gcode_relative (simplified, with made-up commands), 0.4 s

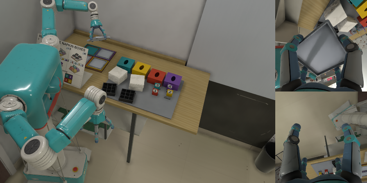R 416 -259 1136, 0 0 -100, -15 99 0, 126, tips 0 -73 124, 73 0 123, 0 73 123, -72 0 123. L 297 491 1145, 26 -60 -75, 60 71 -36, 119, tips 0 65 124, 65 0 123, 0 -67 123, -65 0 123. Base. Camera 555 -892 2023, 3 71 -70, 99 5 9

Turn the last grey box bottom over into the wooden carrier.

T1 G91 G1 X0.0 Y0.0 Z0.0 A0.0 B0.0 C0.0 S125.7
T2 G91 G1 X-31.7 Y71.0 Z-53.2 A8.5 B5.5 C6.3 S104.7
